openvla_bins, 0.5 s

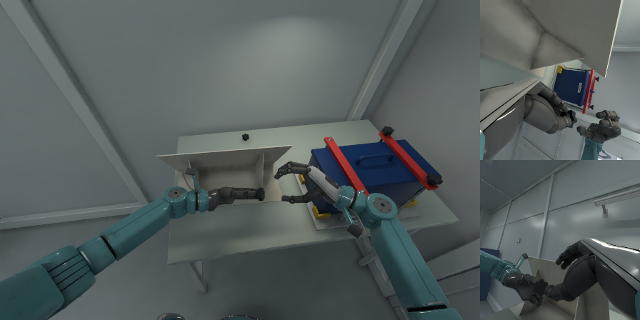R 116 72 558, -87 24 44, -29 -95 -6, 47, tips 15 16 124, 21 78 125, 4 78 125. L 40 98 606, 92 -9 -39, -39 -10 -91, 9, tips 16 -32 124, 21 -56 125, 4 -57 126. Base. Head 3 48. Camera 1437, 0 -67 -74

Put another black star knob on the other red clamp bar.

122 133 134 128 128 128 126 128 128 128 128 128 128 128 128 128 136 125 121 112 141 105 0 128 128 128 128 128 128 128 129 128 128 128 128 128 128
